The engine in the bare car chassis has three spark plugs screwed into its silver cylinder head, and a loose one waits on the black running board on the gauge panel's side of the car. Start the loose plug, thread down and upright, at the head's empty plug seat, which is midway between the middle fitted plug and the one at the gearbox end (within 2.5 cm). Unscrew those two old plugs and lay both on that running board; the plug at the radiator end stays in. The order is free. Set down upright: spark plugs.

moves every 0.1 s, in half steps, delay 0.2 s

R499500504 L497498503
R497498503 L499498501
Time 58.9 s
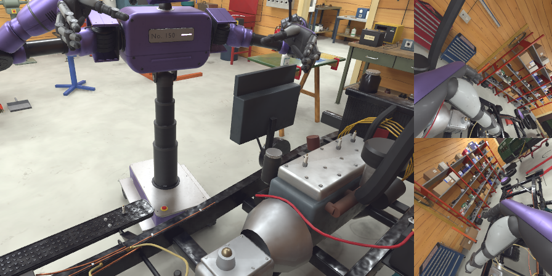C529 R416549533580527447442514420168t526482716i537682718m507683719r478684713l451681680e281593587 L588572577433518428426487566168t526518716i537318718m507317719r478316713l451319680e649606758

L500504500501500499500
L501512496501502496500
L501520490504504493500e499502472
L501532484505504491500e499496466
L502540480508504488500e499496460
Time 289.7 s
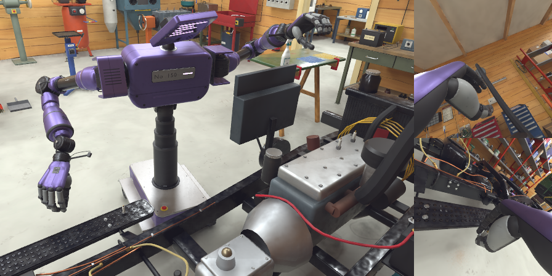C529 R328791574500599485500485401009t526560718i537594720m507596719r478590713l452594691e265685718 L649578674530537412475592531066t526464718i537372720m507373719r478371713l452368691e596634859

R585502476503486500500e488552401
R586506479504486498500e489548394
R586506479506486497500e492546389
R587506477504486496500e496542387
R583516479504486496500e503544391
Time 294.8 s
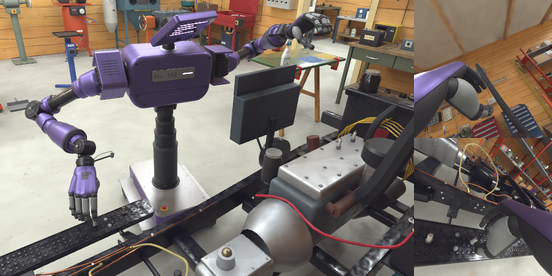C529 R371788563501600493522493403065t527536718i537628719m507627719r478628713l452632691e264703678 L649578674530537412475592531066t526464718i537372720m507373719r478371713l452368691e596634859

R500476500e523520505 L499474507e530476482
R500464500e526514508 L499464507499500499500e530464482
R499456501e526504505 L499456507e533456482
R499448501499500499500e524496503 L497448506e536450479
R499444501e523494499 L497442506e537446477
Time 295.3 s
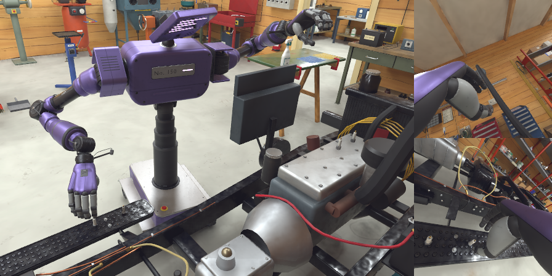C529 R371781562502600493523492403065t527536718i537628719m507627719r478628713l452632691e268704684 L649570675530537412476592530066t526464718i537372720m507373719r478371713l452368691e595627859

R499452501e521494492 L499448504e537454477
R499458501e519492488 L500456506e539464476
R499462501e518490487 L502462504e542472476
R499458501e516488485 L500458506e543472474
R499460501e516488482 L500458506e540470474
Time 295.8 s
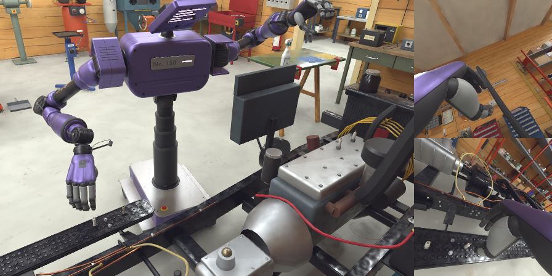C529 R371768562502600492523492403065t527536718i537628719m507627719r478629713l452632691e272698688 L649558675530537412476592531066t526464718i537372720m507373719r478371713l452368691e596613860

R499464501e516488482 L499462504e539468476
R499462501e518488484 L499460504e539466476
R500460503e518486484 L499460504e540466474
R499458504e516484482 L499458504e540462474
R497458503e516486482 L499458504e540462474
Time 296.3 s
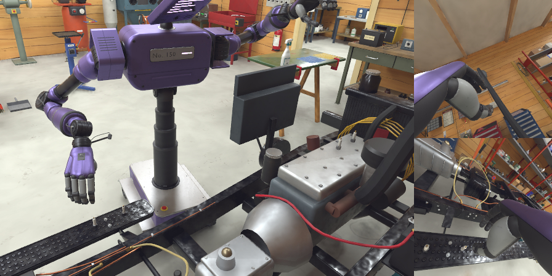C529 R371757562502600492523492403065t527536718i537628719m507627719r478629713l452632691e275692691 L649547675530537412476592530066t526464718i537372720m507373719r478371713l452368691e596603860

R499462501500500500500e518488481 L500462503e539464473
R499464501e518488481 L502464504e539466473
R500462503e518486481 L500462506e539466473
R499462504e519486482 L499460504e539464473
R497462503e521488484 L499460504e539462473
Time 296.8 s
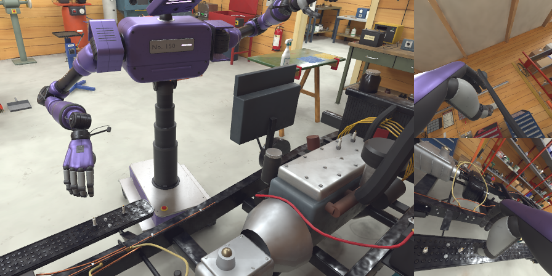C529 R371748562502600492523492403065t527536718i537628719m507627719r478629713l452632691e277686693 L649538674530537412476592530066t526464718i537372720m507373719r478371713l452368691e597594861

R497464503e522490485 L500462503e539462473
R499466501e523490484 L500466503e539466473
R500476503e526494486 L500476506500500500500e537474475
R499488504500500500500e526506486 L499486504
R497498503e521516481 L499494504
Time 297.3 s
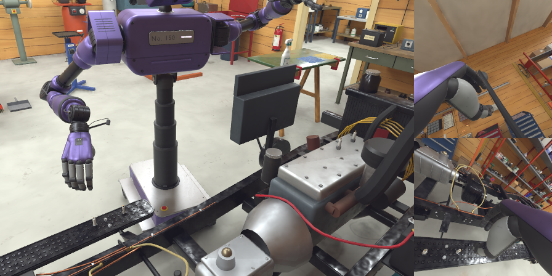C529 R371738563502600493523492403065t527536718i537628719m507627719r478629713l452632691e281678696 L649528674530537412476592531066t526464718i537372720m507373719r478371713l452368691e597582861

Re513518477
hold
hold
hold
L500498503
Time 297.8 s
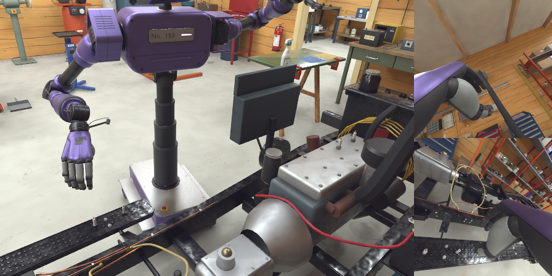C529 R371738563502600493523492403065t527536718i537628719m507627719r478629713l452632691e283679698 L649528674530537412476592530066t526464718i537372720m507373719r478371713l452368691e597582861

L504502501500500503500
L511508497502500504500
L517516491502502507500
L522526482502502510500e559512454
L529536478502500513500e567524448
L534544472503498514500e570524445
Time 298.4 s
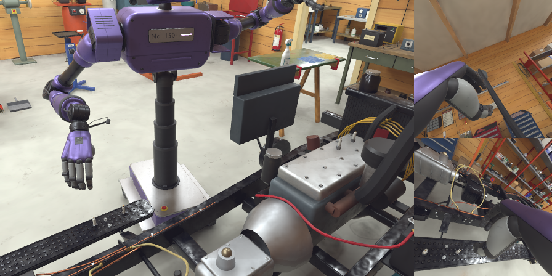C529 R371738563502600492523492403065t527536718i537628719m507627719r478629713l452632691e283679698 L651530673528539412473591532066t526464718i537372720m507373719r478371713l452368691e598580860

L537552466505500515500e570516439
L535560459508500515500e573516434
L536572452511500518500e574512429
L538582448511500521500e575518425
L535592442512500522500e575514419
